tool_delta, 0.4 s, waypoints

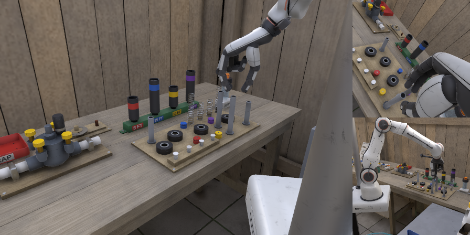R 205 249 815, 0 100 -1, -92 1 39, 31, tips 22 40 176, 34 93 178, 9 93 178, -14 57 94, -31 55 85. Base. Camera 1218, 0 41 91, 100 -1 0

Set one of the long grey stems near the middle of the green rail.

R499500504500499500500t500500500i500500500r500500499l500500501 B500500500
